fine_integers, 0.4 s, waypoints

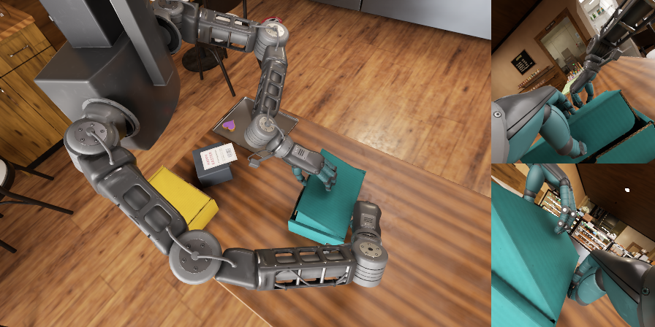R 641 -190 53, 6 35 -93, 14 92 36, 0, tips 14 41 123, 21 50 125, 4 50 125, -12 51 122. L 522 -132 119, 34 -10 -93, -90 26 -35, 56, tips 15 -10 125, 21 -82 126, 4 -81 125, -12 -82 121. Base. Camera 497 -547 839, -22 53 -82, 97 18 -14
64145,-18999,5322,2278,30484,5601,0,1389,4132,12316,2133,5025,12535,443,4969,12474,-1248,5115,12202,52191,-13220,11931,-17389,23166,-4284,5637,1497,-993,12466,2084,-8153,12559,418,-8106,12542,-1214,-8163,12127,0,0,0

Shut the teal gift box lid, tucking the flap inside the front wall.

64079,-18911,5308,2241,30487,5603,0,1409,4359,12240,2161,4863,12462,452,4884,12428,-1249,5111,12203,51679,-13082,11038,-17382,23171,-4282,4142,1528,-1516,12486,2084,-7959,12560,418,-7922,12542,-1214,-7563,12127,1,1,1
